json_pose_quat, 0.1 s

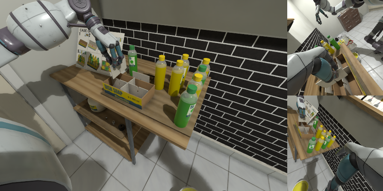R 576 -158 343, 0 0 -100, 77 64 0, 119, tips 21 -14 152, 30 130 154, 6 130 155. L 556 516 198, 9 -4 -99, -19 98 -6, 0, tips 22 -49 153, 30 -68 154, 6 -68 154. Base. Camera 244 55 451, 58 49 -65, 65 -76 0
{"right": {"position": [0.576, -0.158, 0.343], "rotation": [0.000, -0.423, -0.906, 0.000], "gripper": 0.119, "thumb": [0.021, -0.014, 0.152], "index": [0.030, 0.130, 0.154], "middle": [0.006, 0.130, 0.155]}, "left": {"position": [0.556, 0.516, 0.198], "rotation": [0.044, -0.094, 0.994, -0.027], "gripper": 0.000, "thumb": [0.022, -0.049, 0.153], "index": [0.030, -0.068, 0.154], "middle": [0.006, -0.068, 0.154]}, "base": [0.000, 0.000, 0.000]}

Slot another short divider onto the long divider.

{"left": {"position": [0.543, 0.521, 0.186], "rotation": [0.034, -0.047, 0.998, -0.024], "thumb": [0.022, -0.057, 0.150], "index": [0.030, -0.064, 0.153], "middle": [0.006, -0.065, 0.154]}}
